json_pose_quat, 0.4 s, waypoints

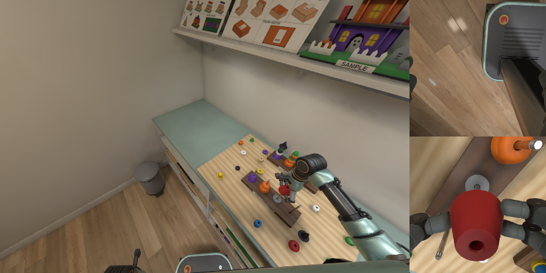R 388 -406 953, 0 0 -100, 97 -25 0, 42, tips 0 -32 130, 12 28 130, -12 27 131. L 124 249 806, 0 0 -100, -1 -100 0, 126, tips 0 75 145, 12 -74 147, -12 -74 147. Base. Camera 132 -5 1614, 70 -4 -71, -5 -100 0
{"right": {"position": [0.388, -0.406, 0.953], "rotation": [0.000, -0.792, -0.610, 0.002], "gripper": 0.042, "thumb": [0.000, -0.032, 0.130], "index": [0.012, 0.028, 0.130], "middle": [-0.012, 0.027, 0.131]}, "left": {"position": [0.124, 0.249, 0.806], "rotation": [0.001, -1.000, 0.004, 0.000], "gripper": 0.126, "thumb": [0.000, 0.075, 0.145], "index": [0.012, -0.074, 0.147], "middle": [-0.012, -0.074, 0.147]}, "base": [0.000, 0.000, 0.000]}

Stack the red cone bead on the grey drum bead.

{"right": {"position": [0.388, -0.406, 0.925], "gripper": 0.027, "thumb": [0.000, -0.027, 0.128], "index": [0.012, 0.024, 0.129], "middle": [-0.012, 0.023, 0.129]}}
